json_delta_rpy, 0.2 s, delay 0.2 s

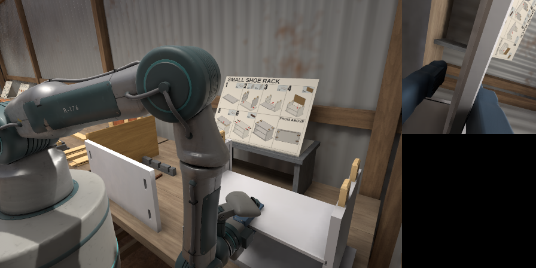R 279 -494 944, 94 -35 1, 0 0 100, 36. Base. Camera -284 -555 1361, 88 34 -33, 34 -94 -5

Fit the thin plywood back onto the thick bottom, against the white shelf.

{"arm": {"position": {"x": -36.5, "y": 12.9, "z": 0.5}}}
